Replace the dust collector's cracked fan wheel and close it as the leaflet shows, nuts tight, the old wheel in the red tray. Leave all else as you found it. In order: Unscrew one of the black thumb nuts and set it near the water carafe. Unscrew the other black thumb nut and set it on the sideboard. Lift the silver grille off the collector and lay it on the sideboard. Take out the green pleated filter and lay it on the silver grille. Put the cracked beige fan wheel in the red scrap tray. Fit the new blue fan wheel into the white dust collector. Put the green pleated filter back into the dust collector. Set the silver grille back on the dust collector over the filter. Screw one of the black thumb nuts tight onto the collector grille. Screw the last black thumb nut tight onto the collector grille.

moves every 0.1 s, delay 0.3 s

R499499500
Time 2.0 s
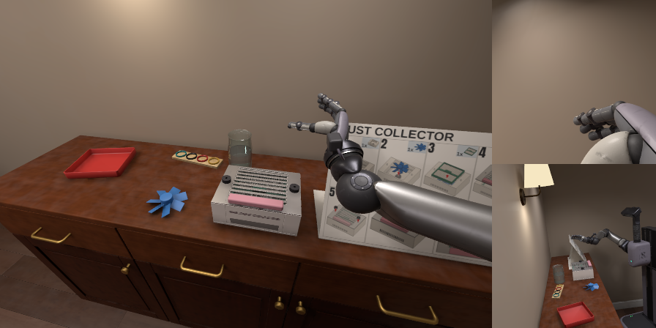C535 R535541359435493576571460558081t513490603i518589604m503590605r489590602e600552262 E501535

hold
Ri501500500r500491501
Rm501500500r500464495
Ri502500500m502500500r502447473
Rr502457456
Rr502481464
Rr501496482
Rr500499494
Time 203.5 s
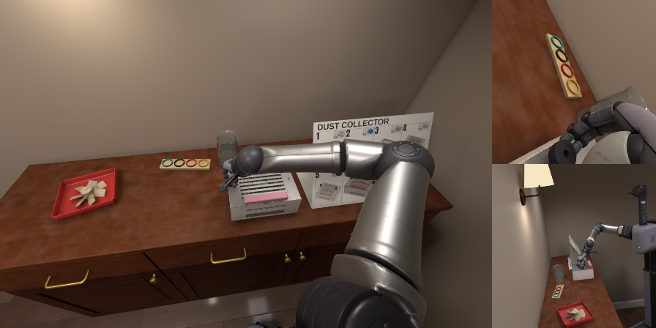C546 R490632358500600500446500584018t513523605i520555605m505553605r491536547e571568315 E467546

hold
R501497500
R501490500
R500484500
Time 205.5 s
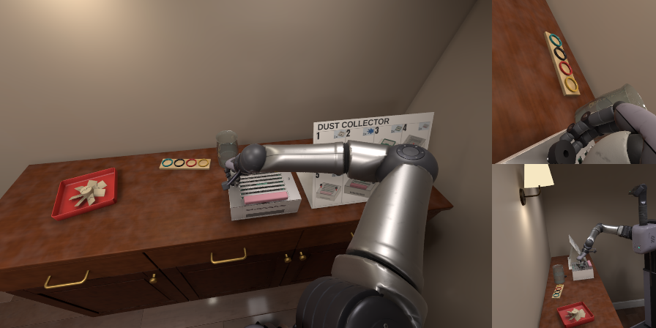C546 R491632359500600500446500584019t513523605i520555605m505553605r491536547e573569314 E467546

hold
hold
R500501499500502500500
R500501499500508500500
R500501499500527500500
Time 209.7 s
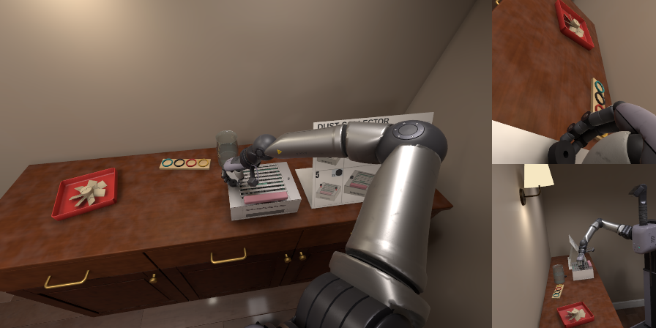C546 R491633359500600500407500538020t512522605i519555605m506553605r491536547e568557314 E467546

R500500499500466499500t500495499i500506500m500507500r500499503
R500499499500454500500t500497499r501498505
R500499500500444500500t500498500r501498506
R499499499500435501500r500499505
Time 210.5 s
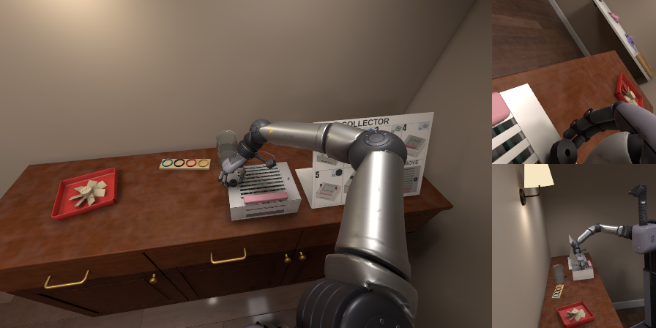C546 R491633359500600500415501447035t512515605i519562605m506562605r491534554e557567322 E467546

R500499499500428499500
R500499499501428499500
R500499499501429499500
R500499499501429499500
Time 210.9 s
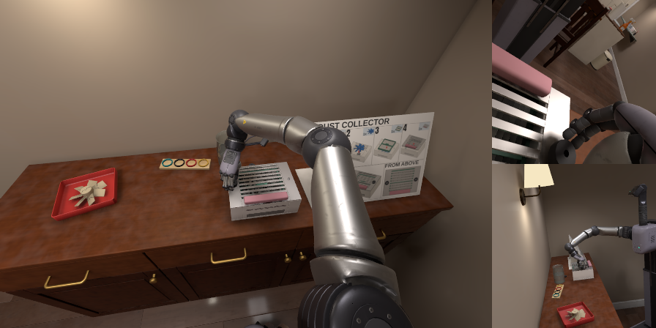C546 R491633358499600500485500401034t513516605i520562605m506562605r492534555e536569327 E467546

R501499500501429499500
R501498500501429499500
R500498500501429499500
R500498499501429499500
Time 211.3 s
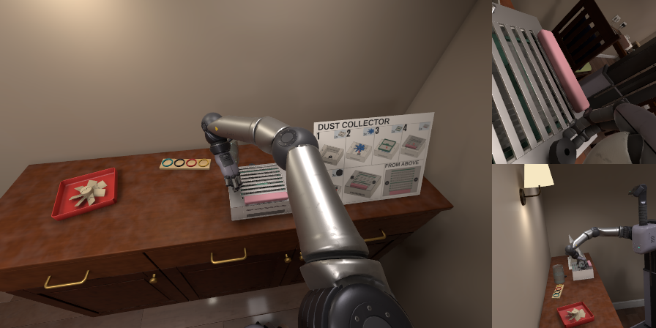C546 R491633358499600500556500417034t513516605i520562605m506562605r492534555e526569327 E467546

R500499499501429499500
R500499498501429500500
R500499498500429500500
R499498498500429500500
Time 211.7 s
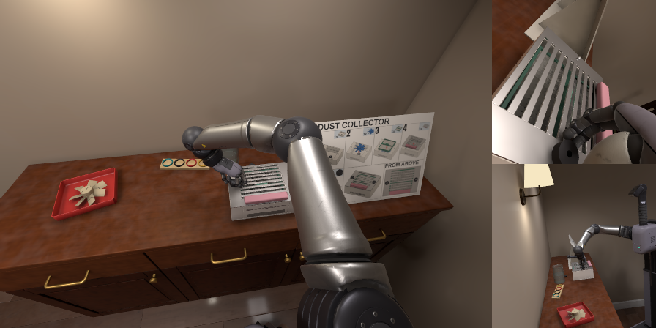C546 R491633359500600500600500500034t513516605i520562605m506562605r492534555e528560325 E467546

R499498498500430499500
R499499498500430500500
R500499498500430500500
R500499498500429500500
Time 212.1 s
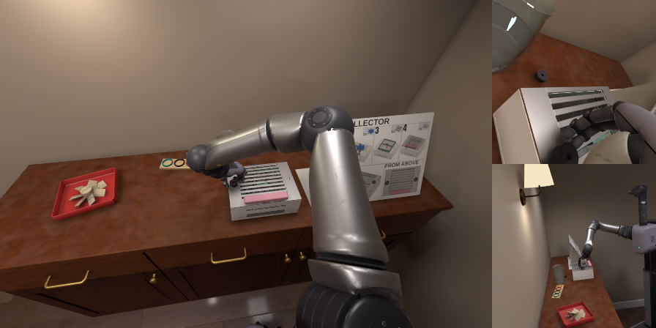C546 R491633359500600500573500568034t513516605i520562605m506562605r492534555e537555324 E467546

R500499498500429500500e559516481
R499499499501433500500
R499499500501453501500
R499499501501476501500
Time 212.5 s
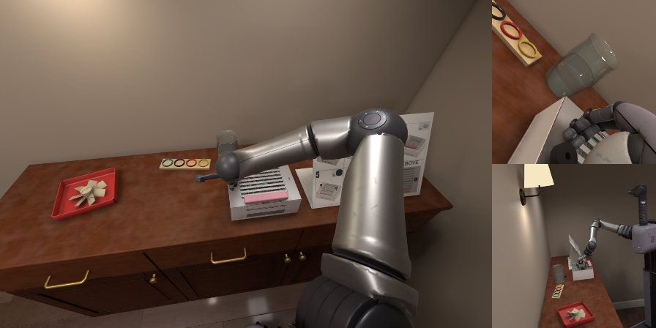C546 R491633358500600499485501599034t513516605i520562605m506562605r492534555e560556318 E467546

hold
hold
hold
R501499500500501500500t500504500i500497500m500496500
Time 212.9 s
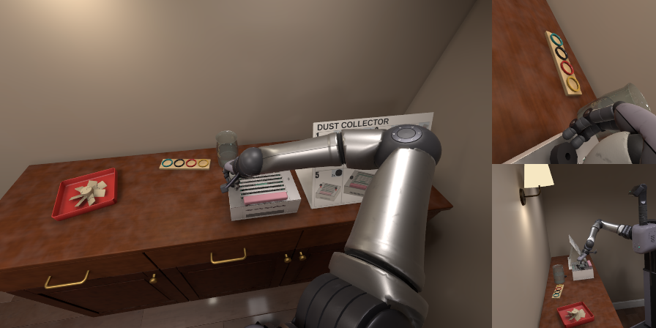C546 R490633358500600500446500584034t513516605i520562605m506562605r492534555e568559315 E467546

Rt500505500i500496500m500495500
R500500499t500505500i500496500m500495500
R499500499500501500500t500504500i500496500m500495500
Rt499500500i500496500m500495500
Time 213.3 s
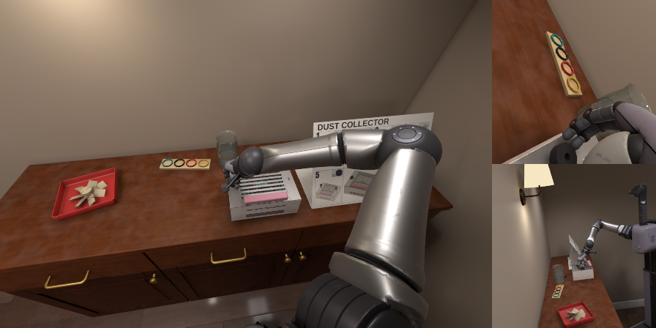C546 R491633359500600500447500585028t513519605i520560605m506559605r492534555e569559315 E467546

R499499499500501500500t500499500i500496500m500497500
Ri500496500m499500500
R500500499500505500500i500496500
R500500499500524499500t500505499i499499500m500497499
